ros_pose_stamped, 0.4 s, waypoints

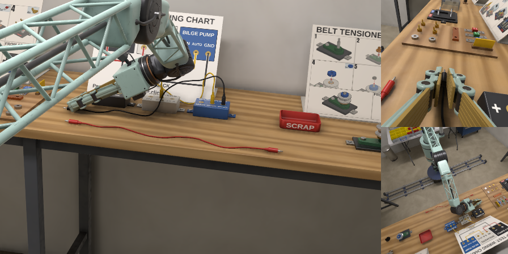R 1101 187 25, -1 87 -50, 100 1 0, 11. Camera -377 -323 586, 92 10 -37, 14 -99 7
pose: {position: {x: 1.1007, y: 0.1868, z: 0.0252}, orientation: {x: -0.608, y: -0.615, z: -0.352, w: 0.356}}
gripper: {position: 0.0106}

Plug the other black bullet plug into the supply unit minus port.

pose: {position: {x: 1.1099, y: 0.1720, z: 0.1137}, orientation: {x: -0.513, y: -0.771, z: -0.295, w: 0.234}}
gripper: {position: 0.0000}
